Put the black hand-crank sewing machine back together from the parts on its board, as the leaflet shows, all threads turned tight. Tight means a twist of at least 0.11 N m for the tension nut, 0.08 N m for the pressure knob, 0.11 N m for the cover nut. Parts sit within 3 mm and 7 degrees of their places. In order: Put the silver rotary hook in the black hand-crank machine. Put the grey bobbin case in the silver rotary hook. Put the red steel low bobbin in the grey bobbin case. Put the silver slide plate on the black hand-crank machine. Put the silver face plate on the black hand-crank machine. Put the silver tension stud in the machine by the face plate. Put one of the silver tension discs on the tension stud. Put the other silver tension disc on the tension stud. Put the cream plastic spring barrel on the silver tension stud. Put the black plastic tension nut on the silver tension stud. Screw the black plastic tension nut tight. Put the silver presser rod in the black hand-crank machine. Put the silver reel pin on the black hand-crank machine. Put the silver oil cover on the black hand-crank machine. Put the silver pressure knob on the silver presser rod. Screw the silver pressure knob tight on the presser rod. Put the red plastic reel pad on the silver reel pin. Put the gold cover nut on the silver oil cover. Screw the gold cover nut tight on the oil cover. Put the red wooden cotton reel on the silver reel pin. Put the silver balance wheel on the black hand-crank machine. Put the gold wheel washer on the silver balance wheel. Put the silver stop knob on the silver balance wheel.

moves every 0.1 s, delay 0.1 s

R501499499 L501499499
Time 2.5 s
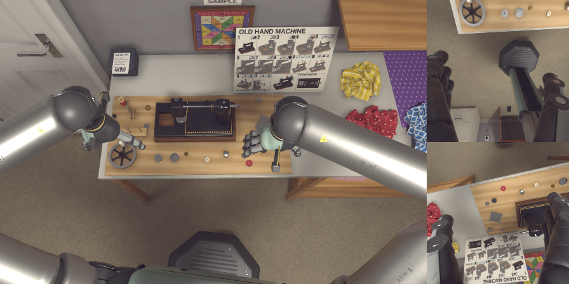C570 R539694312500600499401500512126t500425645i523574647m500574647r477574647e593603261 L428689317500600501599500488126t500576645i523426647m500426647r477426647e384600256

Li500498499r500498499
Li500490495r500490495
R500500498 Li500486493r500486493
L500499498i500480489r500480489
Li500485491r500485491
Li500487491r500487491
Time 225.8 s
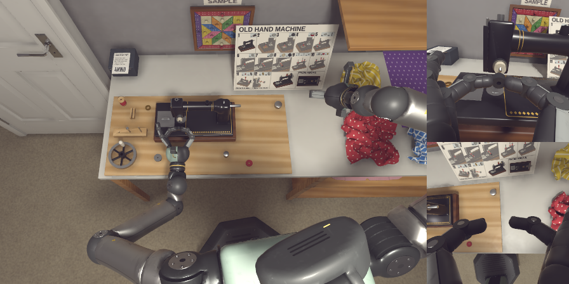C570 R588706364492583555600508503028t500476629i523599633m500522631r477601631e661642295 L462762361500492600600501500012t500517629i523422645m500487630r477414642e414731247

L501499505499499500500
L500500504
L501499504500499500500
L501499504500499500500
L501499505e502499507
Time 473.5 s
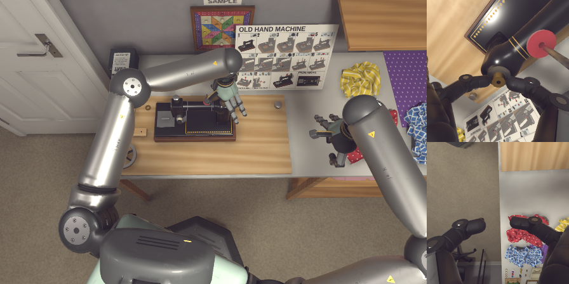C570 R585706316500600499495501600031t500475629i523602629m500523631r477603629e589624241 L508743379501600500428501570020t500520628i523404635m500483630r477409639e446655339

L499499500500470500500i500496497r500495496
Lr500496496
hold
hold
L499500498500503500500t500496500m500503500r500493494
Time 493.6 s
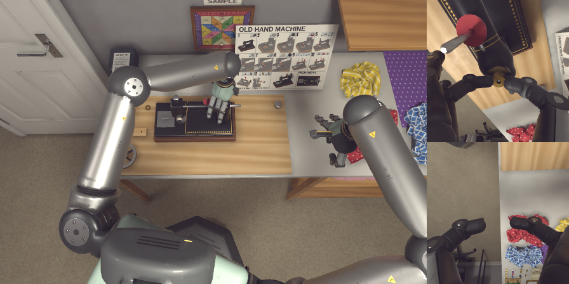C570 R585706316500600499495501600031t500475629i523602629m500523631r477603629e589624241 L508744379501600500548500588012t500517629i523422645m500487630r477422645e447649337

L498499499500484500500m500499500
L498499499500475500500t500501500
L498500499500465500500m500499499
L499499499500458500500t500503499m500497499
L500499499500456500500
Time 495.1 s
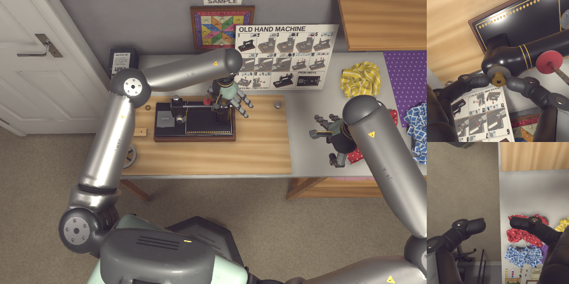C570 R585706316500600499495501600031t500475629i523602629m500523631r477603629e589625241 L508743379501600500410501544020t500520629i523398630m500482630r477398630e446655339

L499499499500504500500t500495500m500504501
L499500499500507500500m500505500
L499500498500510500500t500501500m500505500
L499499498500513500500t500501499m500501499
L499499498500515500500t500495497i500500499m500509495r500500499
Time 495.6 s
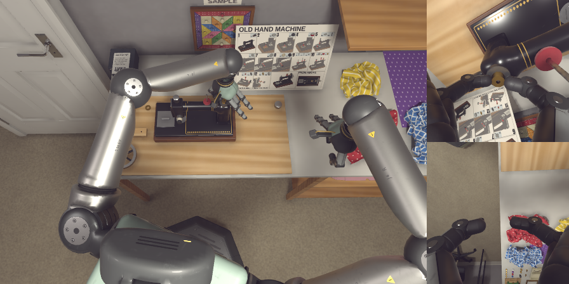C570 R585706316500600499495501600031t500475629i523602629m500523631r477603629e589625241 L508743379501600500415501552015t500517630i523399631m500485631r477399631e447654339

L499500499501517499500t500489494i500503502m500516490r500503502
L499499499501518499500t500485491i500505504m500521486r500505504
L498499499500518500500i500505504m500519488r500505504
L498499499500517500500t500486492i500504503m500520487r500504503
L498499498500518500500i500503502r500503502
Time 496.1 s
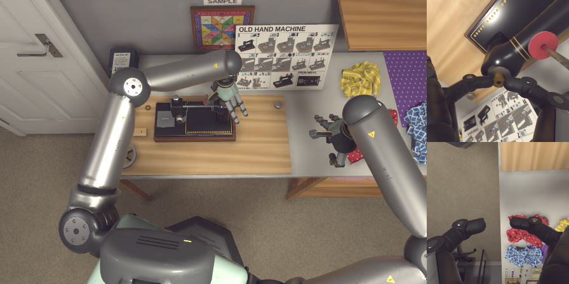C570 R585706316500600499495501600031t500475629i523602629m500523631r477603629e589625241 L508744379501600500435501576012t500516628i523407637m500487630r477407637e447653338

L498499498500518500500
L498499498500518500500i500501500r500501500
L498499498500518500500
L498499498501518499500
L498499498501517499500
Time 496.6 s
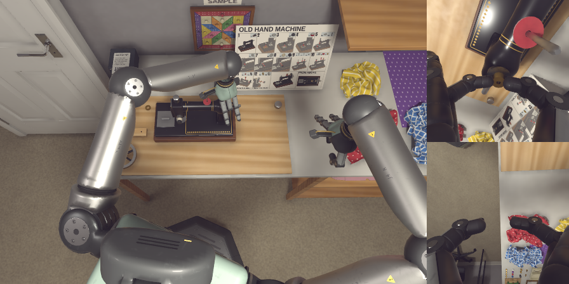C570 R585706316500600499495501600031t500475629i523602629m500523631r477603629e589625241 L508744379501600499465501594011t500516628i523414642m500487630r477414642e447651337

L498499498500517500500e504503500
L498499498500518500500
L498499499500518500500
L498499499500518500500e503504500
L498499498501518500500
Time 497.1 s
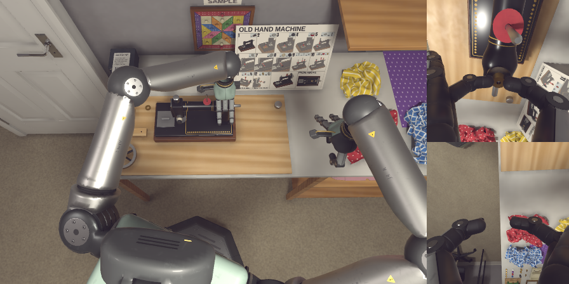C570 R585706316500600499495501600031t500475629i523602629m500523631r477603629e589625241 L508744379501600499497501600011t500516628i523416643m500487630r477416643e447649337

L498499498501518499500
L498499499500517499500e502503501
L498499499500518500500
L498499498500517500500e503503500
L498499498501511500500
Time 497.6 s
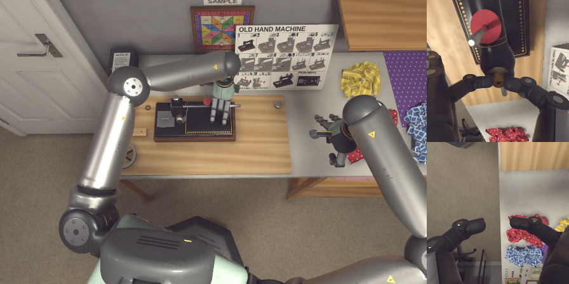C570 R585706316500600499495501600031t500475629i523602629m500523631r477603629e589624241 L508744379501600500530500595011t500516628i523416643m500487630r477416643e447650337

hold
L498499498500500500500
hold
hold
L498499498500497500500t500489494i500496498m500516491r500496498
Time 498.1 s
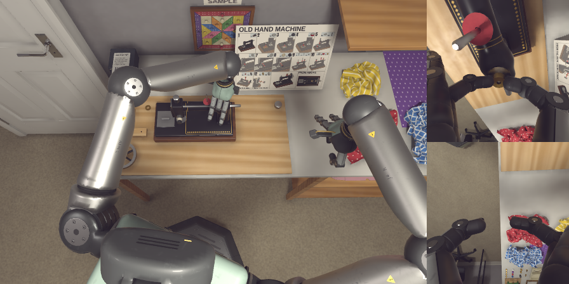C570 R585706316500600499495501600031t500475629i523602629m500523631r477603629e589625241 L507744379501600500539500592011t500516628i523416643m500487630r477416643e447650337

L498499498500492500500t500496498i500499499m500506497r500499499
L499499498500484500500t500501500i500501500m500500501r500501500
L499499498500476500500i500501501m500499500r500501501
L499499499500467500500t500501500
L499500499500461500500m500499499
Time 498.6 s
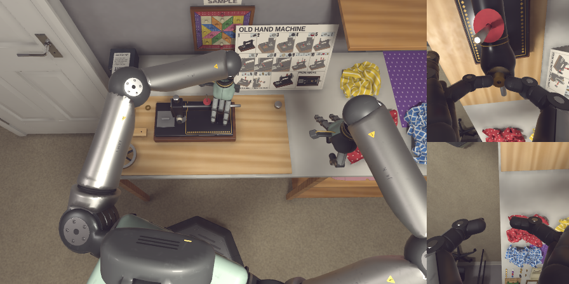C570 R585706316500600499495501600031t500475629i523602629m500523631r477603629e589625241 L508743379501600500518500598014t500518629i523416643m500486631r477416643e446652338

L499500499500458500500t500502499i500498499m500497499r500498499
L499499499500458500500i500497498m500497499r500497498e504505501
L499499499500458501500t500502500m500497500
L500499499500459501500t500501500i500494496r500494496e506503499
L500500499499458500500i500494496r500494496e505502499
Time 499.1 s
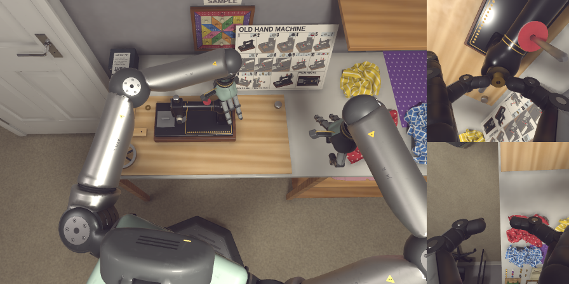C570 R585706316500600499495501600031t500475629i523602629m500523631r477603629e589625241 L508743379501600500445500584019t500520628i523414642m500483630r477414642e446655339

L500499500500462500500i500488492r500488492
L499499500500476500500t500500501i500493495m500500501r500493495e504501499
L498499499500491500500i500495496r500495496
Li500496496r500496496
Li500496497r500496497
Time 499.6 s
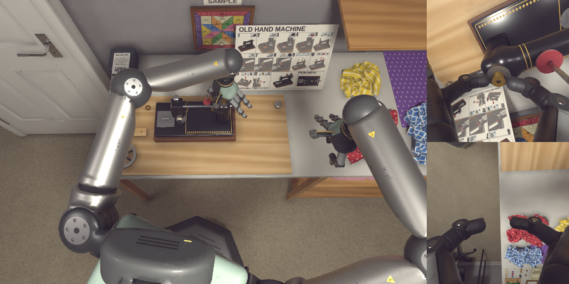C570 R585706316500600499495501600031t500475629i523602629m500523631r477603629e589625241 L508743379501600500410501544021t500520629i523405635m500482631r477405635e446655339

L499500499500501500500t500498500i500493494m500502500r500493494
L499500499500504500500t500495500m500505500
L499499499500507500500m500505500
L499499499500510499500t500498500m500505500
L499499499500513499500t500500499m500501499
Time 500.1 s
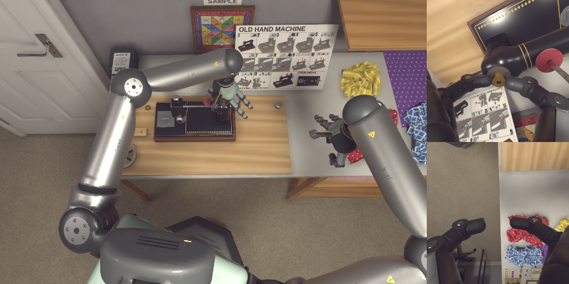C570 R585706316500600499495501600031t500475629i523602629m500523631r477603629e589625241 L508744379501600500413501549015t500518630i523400632m500485631r477400632e447655339

L499499498500515500500t500495496i500499499m500509495r500499499
L499499498500517500500t500490493i500502502m500517489r500502502
L498499498500518500500t500489494i500506505r500506505
L498499499501518500500t500494497i500508506m500510495r500508506
L498499499501518500500t500494497i500508506m500510494r500508506
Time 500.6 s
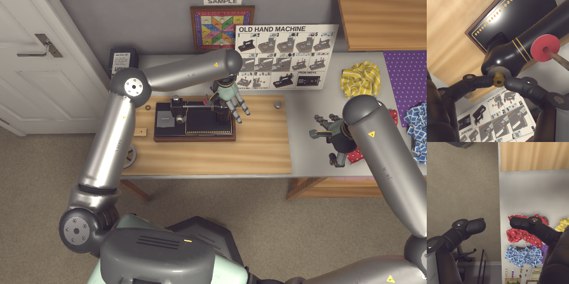C570 R585706316500600499495501600031t500475629i523602629m500523631r477603629e589625241 L508744379501600499430501572012t500517628i523402633m500487630r477402633e447653338

L498499498500518499500i500506504m500509495r500506504
L498499498500517499500i500505503m500510494r500505503
L498499499500517500500i500505503m500509495r500505503
L498499499500518500500i500505503r500505503
L499499499501518500500i500505503r500505503
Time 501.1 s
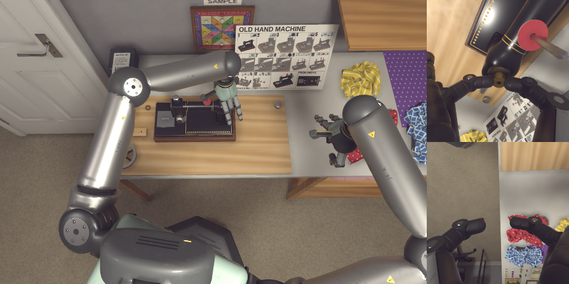C570 R585706316500600499495501600031t500475629i523602629m500523631r477603629e589625241 L508744379501600499458501591012t500517628i523412640m500488630r477412640e447651337

L498499499501517500500
L498499499500518500500t500493497m500511494e502502500
L498499499500518499500t500492496i500502501m500513493r500502501
L498499499500517499500t500491495m500515491
L498499499500513500500t500489494m500517489
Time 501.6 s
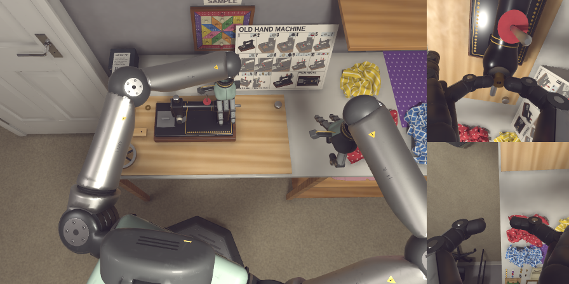C570 R585706316500600499495501600031t500475629i523602629m500523631r477603629e589624241 L508743379501600500490500600012t500517628i523417643m500487630r477417643e447650337

L499499499500509500500t500488493i500501500m500519487r500501500
L499499499500506500500m500520487e503506501
L499499499500506500500i500502501r500502501
L500499499500506500500t500487492i500503501r500503501
L500499499500506500500
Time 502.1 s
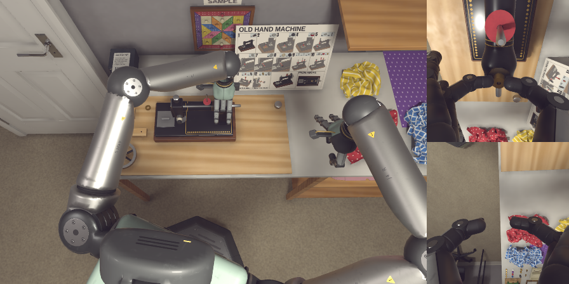C570 R585706316500600499495501600031t500475629i523602629m500523631r477603629e589625241 L507743379501600500507500600012t500517628i523419644m500487630r477419644e446650337

L500499499500506500500
L500499499501506500500
L500499498501507500500
L500499498500507500500
L500500498500506500500
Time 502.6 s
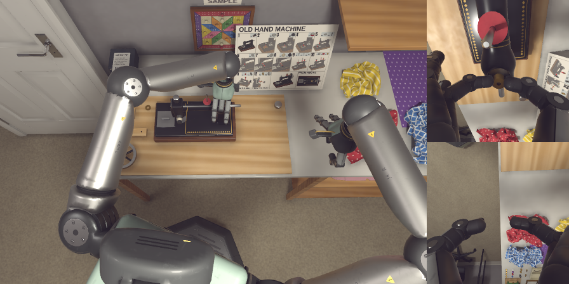C570 R585706316500600499495501600031t500475629i523602629m500523631r477603629e589625241 L507743379501600500520500598012t500517629i523422645m500487630r477422645e447649337

L501499498500507500500
L501499498500511500500e502506501
L501499498500515499500
L501499498500511499500
hold
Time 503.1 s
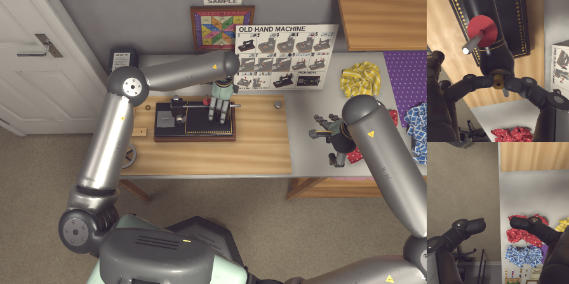C570 R585706316500600499495501600031t500475629i523602629m500523631r477603629e589625241 L507743379501600499535500594011t500517628i523422645m500488630r477422645e446650337

hold
L500499498
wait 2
L500499498
Lt500489494i500501500m500517489r500501500
L501499498500497500500t500495498m500508496
L502499497500494500500t500501500i500499500m500501500r500499500
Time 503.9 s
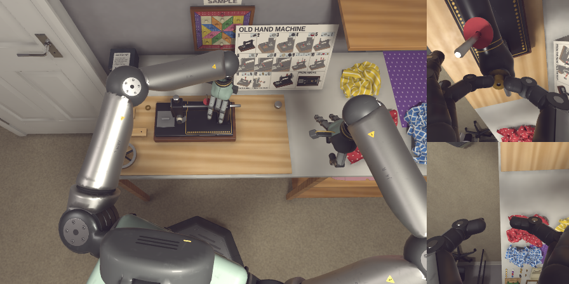C570 R585706316500600499495501600031t500475629i523602629m500523631r477603629e589625241 L507743379501600499539500592011t500516628i523422645m500488630r477422645e446650337

L502500497501487500500i500499500m500499500r500499500
L502500497500478501500t500501500
L501500498500469501500t500501500m500499500
L501500498500462500500t500502500m500498500
L500500499500459500500t500503499m500497499
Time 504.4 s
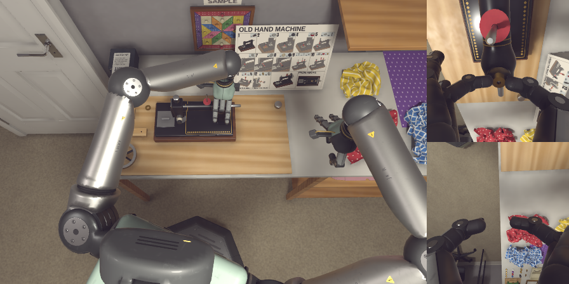C570 R585706316500600499495501600031t500475629i523602629m500523631r477603629e589625241 L508743379501600500507500600015t500518629i523421645m500486630r477421645e446652338

L499500499499458501500
L499499499500459500500t500502500i500499499r500499499e505503500
L499499499500459500500t500500501i500488493m500499501r500488493
L499499500500458500500t500499501i500486492m500499501r500486492e505501499
L499500500499459500500i500486492r500486492
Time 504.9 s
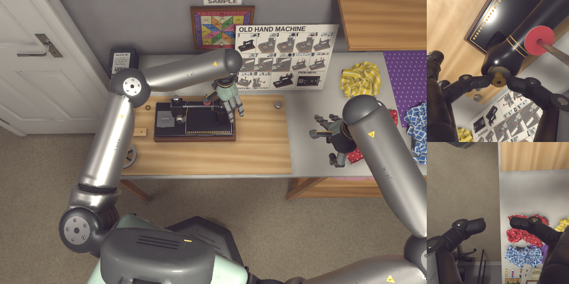C570 R585706316500600499495501600031t500475629i523602629m500523631r477603629e589625241 L508743379501600500435501576021t500521628i523419643m500483630r477419643e446655339

L499499500500472500500i500489493r500489493
Li500490493r500490493
L499499499500498500500i500492494r500492494
hold
Lt500499500i500498498m500501500r500498498
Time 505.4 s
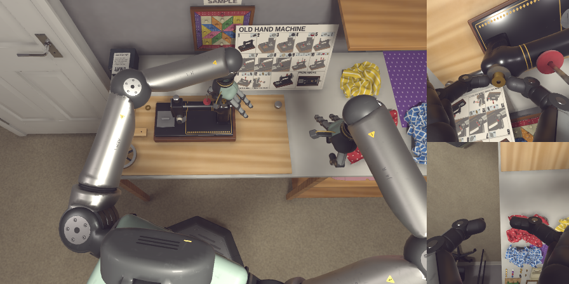C570 R585706316500600499495501600031t500475629i523602629m500523631r477603629e589625241 L508744379501600500410501544020t500520629i523400631m500482630r477400631e446657340

L498499498500503500500t500495500m500504500
L498499498500506500500m500505500
L499499499500510500500t500495500m500505500
L499499499500512500500t500501500m500505500
L499499499500515500500t500497498i500498498m500506497r500498498
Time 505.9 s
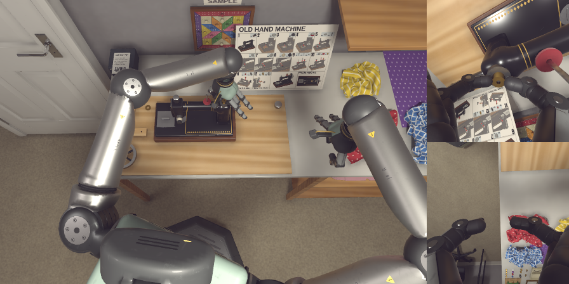C570 R585706316500600499495501600031t500475629i523602629m500523631r477603629e589625241 L508744379501600500414501551014t500517629i523400632m500486631r477400632e446656339

L499499499501517500500t500492494i500501501m500514491r500501501
L499500499501518500500t500486491i500504503m500521485r500504503e503494497
L498499498500518499500i500506505m500520486r500506505
L498499498500518500500t500486492i500507505m500521486r500507505
L498499498500517500500i500507505r500507505
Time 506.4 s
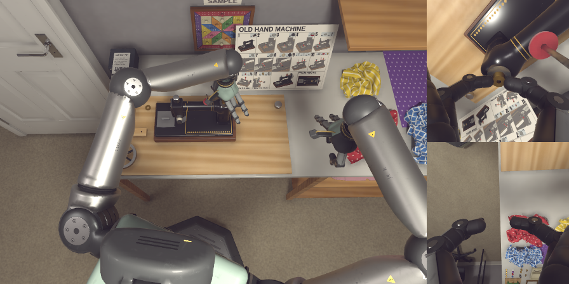C570 R585706316500600499495501600031t500475629i523602629m500523631r477603629e589624241 L508744379501600500434501575012t500517628i523404635m500487630r477404635e446653338

L498499498500514500500
L498499498500510500500i500506504r500506504
L498499498500507500500
L498499499500506499500
L499499499500505499500
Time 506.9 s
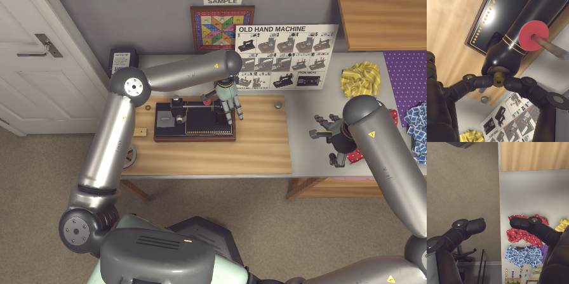C570 R585706316500600499495501600031t500475629i523602629m500523631r477603629e589624241 L508743379501600500453501588012t500516628i523413641m500487630r477413641e447652338

L498499499500506500500
L498499498500510500500
L498499498501515500500
L498499499501517500500
L499499499500518500500
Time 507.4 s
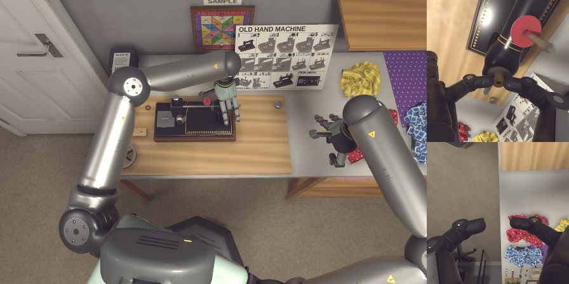C570 R585706316500600499495501600031t500475629i523602629m500523631r477603629e589624241 L508743379501600500469501595011t500516628i523414642m500488630r477414642e446651337

L499500499500518500500e503504500
L498500499500518499500
L498500499500514499500
L498500499500509500500
L499499499500498500500
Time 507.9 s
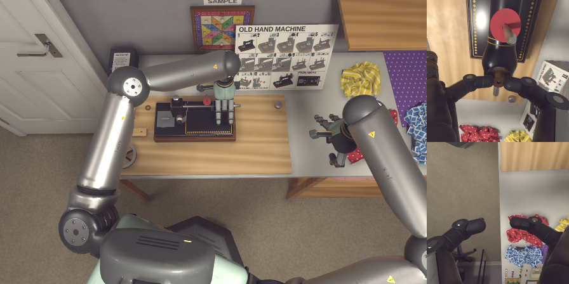C570 R585706316500600499495501600031t500475629i523602629m500523631r477603629e589625241 L508743379501600500500500600011t500516628i523414642m500487630r477414642e446650337

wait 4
Lt500490494m500517490
Lt500496498m500506497
Lt500501500m500500501
Lm500499500
Lt500501500
Lt500501500m500499499
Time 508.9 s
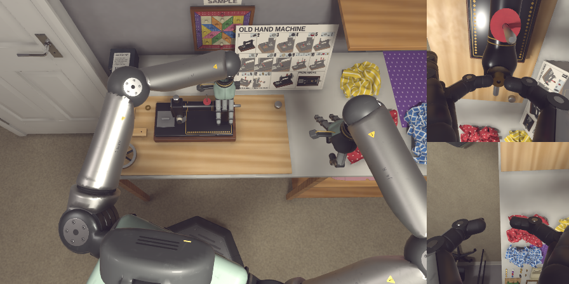C570 R585706316500600499495501600031t500475629i523602629m500523631r477603629e589625241 L508743379501600500498500600014t500518629i523414642m500486631r477414642e446650337

Lt500503500m500497500
Lt500505500m500496499
Lt500505500
Lt500502500i500494496m500497500r500494496
L498498499i500491494r500491494
L498493499t500499501i500491493r500487491
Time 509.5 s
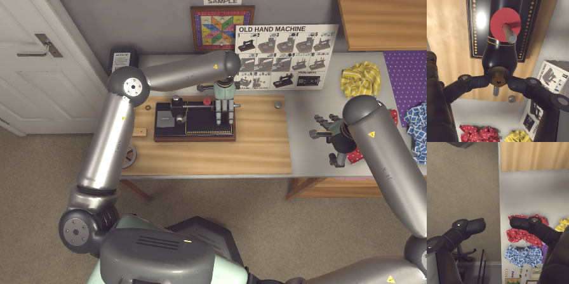C570 R585706316500600499495501600031t500475629i523602629m500523631r477603629e589625241 L508743379501600500498501600023t500522628i523412640m500482630r477412640e446650337

L499486499i500492494r500489491
L499484499
L499485499t500499500i500494495r500496497
L499491499r500497498
Lr500496496
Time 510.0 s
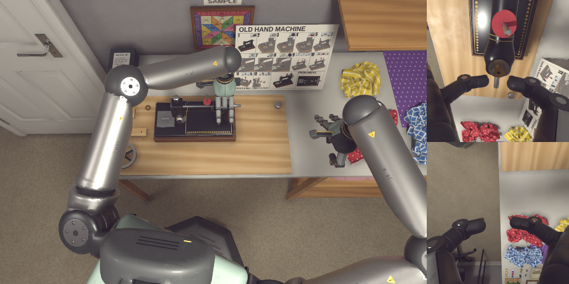C570 R585706316500600499495501600031t500475629i523602629m500523631r477603629e589625241 L508737379502600500498500600022t500521629i523403634m500481630r477402633e446647336

Li500496497r500497497
Lr500496496
L497498499500499500500t500502500i500496496m500498501r500496496
L490490502500492500500t500505500i500497497m500494501
L480480506499484500500t500508500m500492500
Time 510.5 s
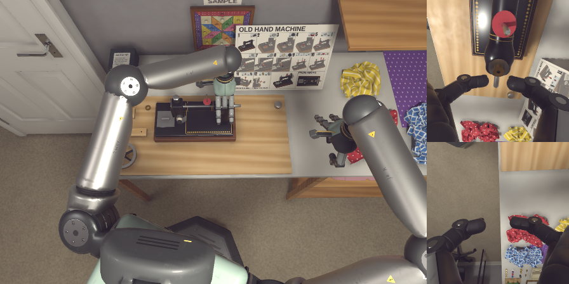C570 R585706316500600499495501600031t500475629i523602629m500523631r477603629e589625241 L507736379501600499496501600024t500521629i523400631m500480631r477401633e446647336

L468472512498477500500
L458470518497472500500
L449479522497469499500r500496496
L443491523497468499500e469498504
L440505522497468499500e466502504
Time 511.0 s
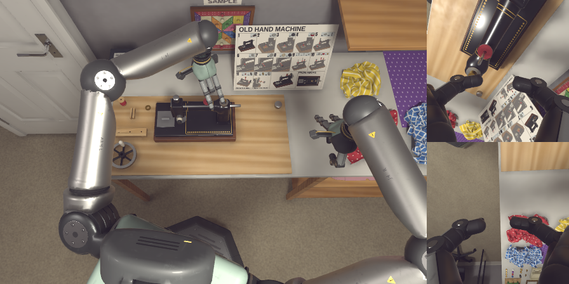C570 R585706316500600499495501600031t500475629i523602629m500523631r477603629e589625241 L487724388504600496449505586038t500529629i523398629m500473631r477402633e434643337

L442514520498470499500
L441521518498470499500r500494494
L443524515498472499500
L444526513499474499500r500496496
L444528511499475500500r500496496
